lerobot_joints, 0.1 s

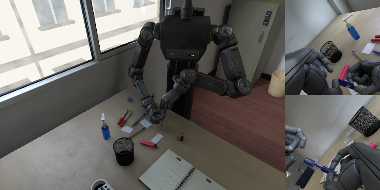R joints -6 23 -33 99 30 17 81, 457 -43 91, 38 91 14, 92 -38 0, 1, tips 15 28 90, 17 45 92, 5 38 53, -8 36 48, -18 35 43. L joints 42 24 -60 119 28 -72 35, 456 -41 156, 11 -14 -98, -76 62 -17, 8, tips 15 -25 91, 15 -54 92, 6 -37 62, -8 -34 55, -18 -33 50. Torso joints 711. Camera 1175 62 774, -77 -23 -59, -26 96 -4
{"right_j1.pos": -6.4, "right_j2.pos": 23.4, "right_j3.pos": -33.2, "right_j4.pos": 98.5, "right_j5.pos": 30.4, "right_j6.pos": 16.7, "right_j7.pos": 80.6, "right_grip.pos": 1, "right_thumb_x.pos": 15.0, "right_thumb_y.pos": 28.5, "right_thumb_z.pos": 90.4, "right_index_x.pos": 17.0, "right_index_y.pos": 45.3, "right_index_z.pos": 91.7, "right_middle_x.pos": 5.1, "right_middle_y.pos": 37.9, "right_middle_z.pos": 53.0, "right_ring_x.pos": -8.4, "right_ring_y.pos": 36.2, "right_ring_z.pos": 47.5, "right_little_x.pos": -18.2, "right_little_y.pos": 35.2, "right_little_z.pos": 43.1, "left_j1.pos": 42.2, "left_j2.pos": 24.4, "left_j3.pos": -60.0, "left_j4.pos": 118.8, "left_j5.pos": 28.0, "left_j6.pos": -72.4, "left_j7.pos": 35.1, "left_grip.pos": 10, "left_thumb_x.pos": 15.0, "left_thumb_y.pos": -24.6, "left_thumb_z.pos": 90.6, "left_index_x.pos": 14.6, "left_index_y.pos": -54.4, "left_index_z.pos": 91.6, "left_middle_x.pos": 5.6, "left_middle_y.pos": -36.8, "left_middle_z.pos": 61.8, "left_ring_x.pos": -8.5, "left_ring_y.pos": -34.0, "left_ring_z.pos": 55.2, "left_little_x.pos": -18.0, "left_little_y.pos": -32.8, "left_little_z.pos": 49.9, "t1.pos": 711.5}

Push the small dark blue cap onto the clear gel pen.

{"right_j1.pos": -6.4, "right_j2.pos": 23.4, "right_j3.pos": -33.2, "right_j4.pos": 98.5, "right_j5.pos": 30.4, "right_j6.pos": 16.6, "right_j7.pos": 80.6, "right_grip.pos": 1, "right_thumb_x.pos": 15.0, "right_thumb_y.pos": 34.5, "right_thumb_z.pos": 87.4, "right_index_x.pos": 17.0, "right_index_y.pos": 39.3, "right_index_z.pos": 87.7, "right_middle_x.pos": 5.1, "right_middle_y.pos": 38.1, "right_middle_z.pos": 52.7, "right_ring_x.pos": -8.4, "right_ring_y.pos": 36.2, "right_ring_z.pos": 46.5, "right_little_x.pos": -18.0, "right_little_y.pos": 35.4, "right_little_z.pos": 42.8, "left_j1.pos": 42.1, "left_j2.pos": 24.4, "left_j3.pos": -60.0, "left_j4.pos": 118.8, "left_j5.pos": 27.9, "left_j6.pos": -72.3, "left_j7.pos": 35.1, "left_grip.pos": 8, "left_thumb_x.pos": 14.0, "left_thumb_y.pos": -26.6, "left_thumb_z.pos": 90.6, "left_index_x.pos": 14.6, "left_index_y.pos": -51.4, "left_index_z.pos": 91.6, "left_middle_x.pos": 5.6, "left_middle_y.pos": -36.9, "left_middle_z.pos": 61.9, "left_ring_x.pos": -8.5, "left_ring_y.pos": -34.1, "left_ring_z.pos": 55.1, "left_little_x.pos": -18.1, "left_little_y.pos": -32.9, "left_little_z.pos": 49.7, "t1.pos": 711.4}
